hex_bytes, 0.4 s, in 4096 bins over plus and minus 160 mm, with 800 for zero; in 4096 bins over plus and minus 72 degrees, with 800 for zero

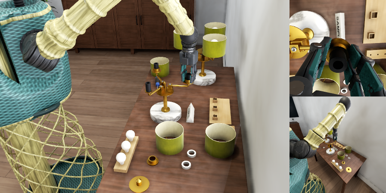R 177 686 1241, 0 100 -1, 85 0 -53, 35. Base. Camera 937, -4 53 84, 100 7 0

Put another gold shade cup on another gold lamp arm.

8018057FA800800800942800800800
